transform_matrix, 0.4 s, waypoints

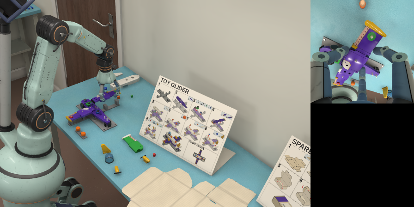R 373 84 91, 0 0 -100, 0 -100 0, 62, tips 0 -42 147, 32 19 147, -34 19 146. Base. Camera -538 -1477 1300, 50 65 -57, 79 -61 0
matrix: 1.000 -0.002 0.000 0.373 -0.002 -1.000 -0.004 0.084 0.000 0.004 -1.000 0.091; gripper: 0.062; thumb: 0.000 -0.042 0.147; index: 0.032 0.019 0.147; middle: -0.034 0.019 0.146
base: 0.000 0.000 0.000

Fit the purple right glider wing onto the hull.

matrix: 1.000 0.007 -0.002 0.372 0.007 -1.000 -0.002 0.082 -0.002 0.002 -1.000 0.071; gripper: 0.047; thumb: 0.000 -0.034 0.145; index: 0.030 0.015 0.146; middle: -0.030 0.013 0.145
